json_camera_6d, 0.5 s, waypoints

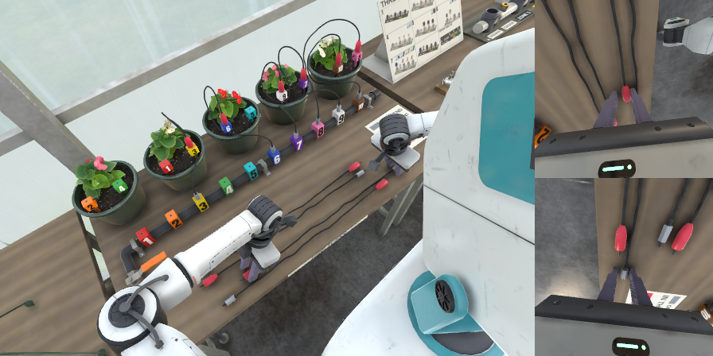R 405 -33 929, 39 33 86, -57 -65 50, 26. L -51 255 802, -17 70 69, 57 64 -51, 30. Base. Camera 813, -12 -55 -83
{"right": {"position": [0.405, -0.033, 0.929], "rotation": [-0.727, 0.683, 0.067, -0.566, -0.652, 0.504], "gripper": 0.026}, "left": {"position": [-0.051, 0.255, 0.802], "rotation": [0.803, -0.307, 0.510, 0.570, 0.644, -0.510], "gripper": 0.030}, "base": [0.000, 0.000, 0.000]}

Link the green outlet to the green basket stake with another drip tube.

{"right": {"position": [0.406, -0.032, 0.931], "rotation": [-0.728, 0.683, 0.063, -0.566, -0.651, 0.506], "gripper": 0.000}, "left": {"position": [-0.051, 0.256, 0.804], "rotation": [0.804, -0.307, 0.510, 0.570, 0.643, -0.511], "gripper": 0.000}, "base": [0.000, 0.000, 0.000]}
